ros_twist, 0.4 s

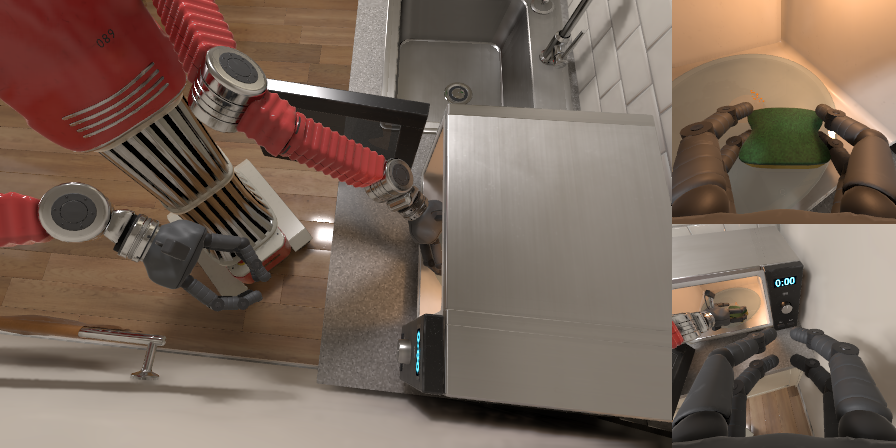R 627 6 325, 72 44 -53, 52 -86 0, 14, tips 18 -15 146, 18 15 146, -18 15 147, -18 -15 146. L 789 364 84, 83 22 -52, 26 -97 0, 69, tips 18 43 147, 18 -43 146, -18 -41 146, -18 44 146. Camera 792 59 867, -28 17 -94, 63 77 -4

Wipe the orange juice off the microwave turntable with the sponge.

right_twist: {linear: {x: 0.000, y: 0.000, z: 0.000}, angular: {x: 0.00, y: 0.00, z: 0.00}}
right_gripper: {position: 0.014}
right_thumb: {thumb_x: 0.000, thumb_y: 0.000, thumb_z: 0.000}
right_index: {index_x: 0.000, index_y: 0.000, index_z: 0.000}
right_middle: {middle_x: 0.000, middle_y: 0.000, middle_z: 0.000}
right_ring: {ring_x: 0.000, ring_y: 0.000, ring_z: 0.000}
left_twist: {linear: {x: -0.081, y: 0.109, z: -0.002}, angular: {x: 0.00, y: 0.02, z: 0.40}}
left_gripper: {position: 0.070}
left_thumb: {thumb_x: 0.000, thumb_y: 0.000, thumb_z: 0.000}
left_index: {index_x: 0.000, index_y: 0.000, index_z: 0.000}
left_middle: {middle_x: 0.000, middle_y: 0.000, middle_z: 0.000}
left_ring: {ring_x: 0.000, ring_y: 0.000, ring_z: -0.003}
